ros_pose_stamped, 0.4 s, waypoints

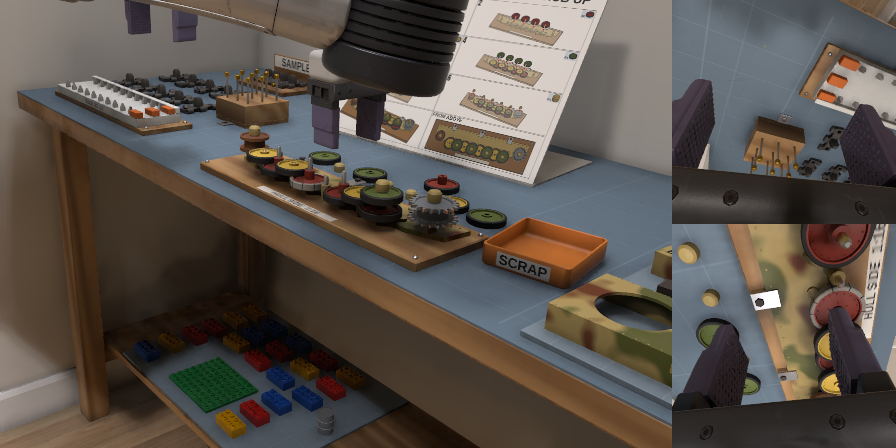R 437 -352 91, 1 0 -100, -98 20 -1, 61. L 448 18 180, 0 0 -100, 0 100 0, 94. Base. Camera -296 -889 323, 74 56 -37, 61 -79 4
right_pose: {position: {x: 0.4372, y: -0.3518, z: 0.0908}, orientation: {x: -0.632, y: 0.775, z: -0.004, w: 0.001}}
right_gripper: {position: 0.0610}
left_pose: {position: {x: 0.4484, y: 0.0176, z: 0.1804}, orientation: {x: 0.000, y: -1.000, z: 0.000, w: 0.000}}
left_gripper: {position: 0.0940}
base: {forward: 0.0000, left: 0.0000, turn_left: 0.000}

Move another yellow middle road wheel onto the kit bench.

right_pose: {position: {x: 0.4021, y: -0.2937, z: 0.0579}, orientation: {x: -0.633, y: 0.774, z: 0.000, w: 0.000}}
left_pose: {position: {x: 0.4484, y: 0.0176, z: 0.1805}, orientation: {x: 0.000, y: -1.000, z: 0.000, w: 0.000}}
